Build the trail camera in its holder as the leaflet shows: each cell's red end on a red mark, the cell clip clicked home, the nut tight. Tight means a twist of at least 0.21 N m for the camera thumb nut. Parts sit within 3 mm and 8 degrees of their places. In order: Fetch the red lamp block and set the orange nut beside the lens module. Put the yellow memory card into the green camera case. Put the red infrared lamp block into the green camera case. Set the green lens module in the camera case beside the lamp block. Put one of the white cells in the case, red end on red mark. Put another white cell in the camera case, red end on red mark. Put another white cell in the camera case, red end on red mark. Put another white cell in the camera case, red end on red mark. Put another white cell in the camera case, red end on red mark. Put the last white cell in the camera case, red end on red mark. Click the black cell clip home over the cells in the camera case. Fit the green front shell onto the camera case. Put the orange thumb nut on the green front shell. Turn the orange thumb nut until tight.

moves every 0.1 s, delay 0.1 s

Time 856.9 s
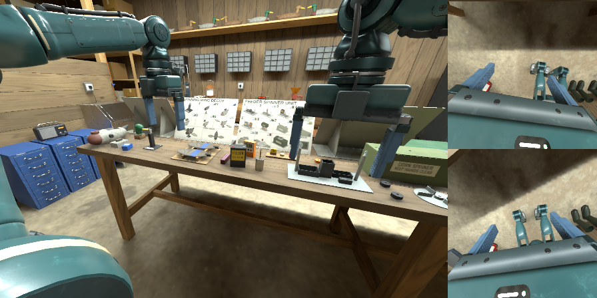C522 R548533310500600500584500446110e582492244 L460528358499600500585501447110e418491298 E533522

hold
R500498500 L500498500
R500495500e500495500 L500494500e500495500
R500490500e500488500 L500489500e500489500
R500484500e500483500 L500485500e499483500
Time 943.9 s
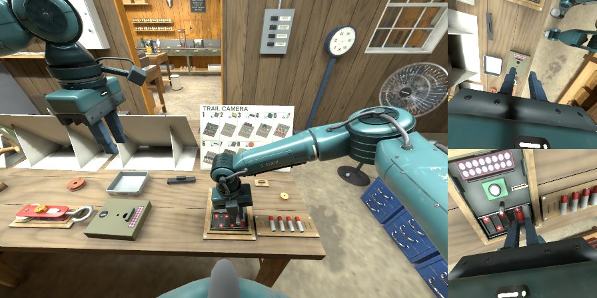C537 R513622318522598499598478498013e569538309 L442552317500600500501500400028e385512273 E500537

R500503500500500499500
R500506500
R500509500e494503501
R500509500
R500508500
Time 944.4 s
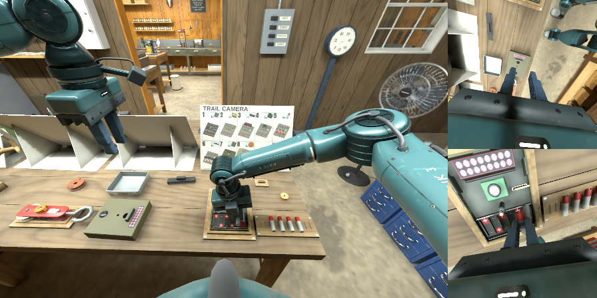C537 R513625318523597498597477498013e567539309 L441552317500600500501500400028e385513273 E500537

R500507500
hold
R500501500
hold
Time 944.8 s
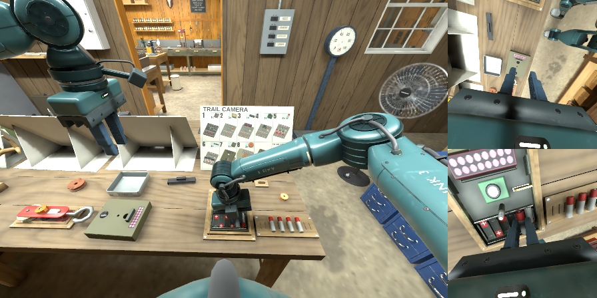C537 R513628318523597499597477498013e567541309 L441552317500600500501500400028e385513272 E500537

hold
hold
R500500500500500500510
R500500500500500500504
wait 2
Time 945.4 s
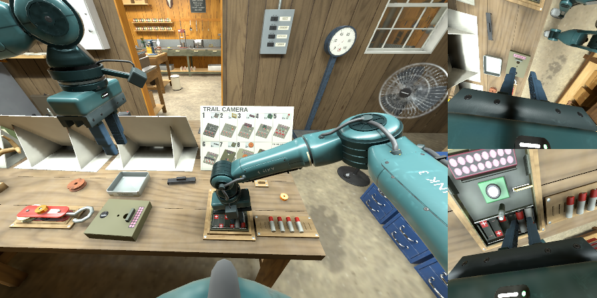C537 R513628318523597499597477498017e567541309 L441552317500600500501500400028e385513273 E500537

R500496500
R500490500
R507485500500500501500
R520481499501500504500
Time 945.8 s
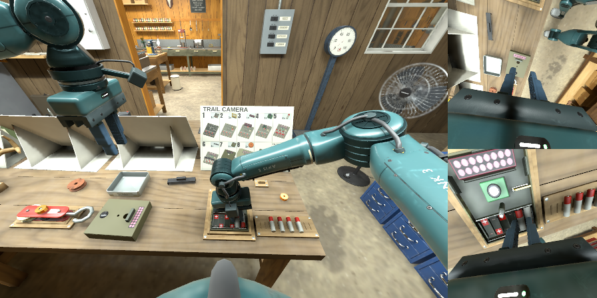C537 R513626318522597499597478498017e567540309 L442552317500600500501500400028e385513273 E500537

R534484497501500508503
R546493496500500510500
R550500496500500511500
R546502497500500511500
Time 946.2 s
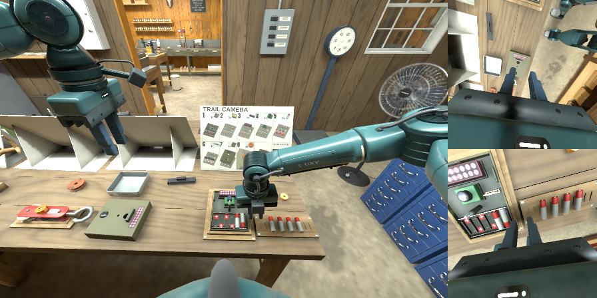C537 R530621317510600500599490498020e587535304 L441552317500600500501500400028e384513273 E500537

R534505497500500508500
R518511498
R505511500
R500505501
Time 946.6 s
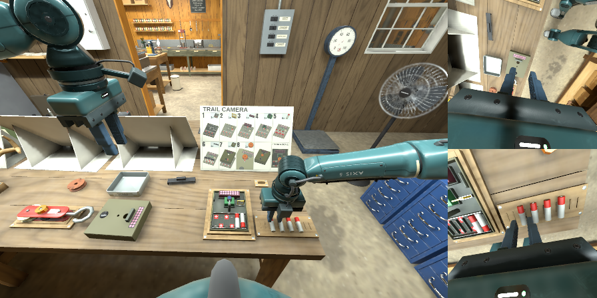C537 R542624316500600500600500498020e606537293 L441552317500600500501500400028e384513273 E500537

R500501500
hold
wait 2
R499503500
R499507500e498499502
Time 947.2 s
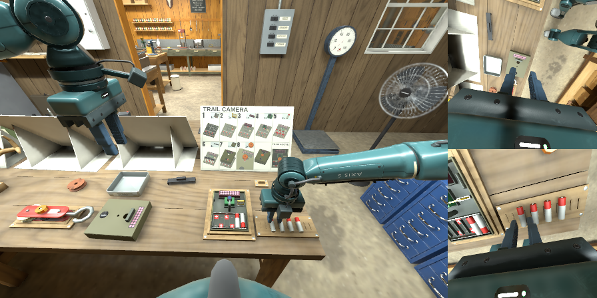C537 R542624316501600500600499498020e606538293 L442552317500600500501500400028e385513273 E500537

R500511500
R500513501501500501500
R500512500
R500508500
